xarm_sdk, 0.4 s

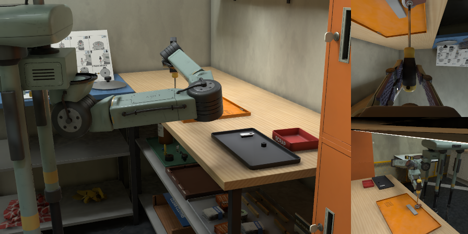R 549 540 187, 10 95 -30, -99 11 0, 32. Base. Camera 407 -1175 482, 8 95 -29, 100 -9 -2
arm.set_servo_cartesian([549.0, 539.7, 186.8, 179.8, 72.3, -96.3])
arm.set_gripper_position(226)
base.move(0.0, 0.0, 0.0)

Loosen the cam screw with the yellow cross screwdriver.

arm.set_servo_cartesian([549.6, 539.9, 183.9, 180.1, 72.1, -96.0])
arm.set_gripper_position(10)
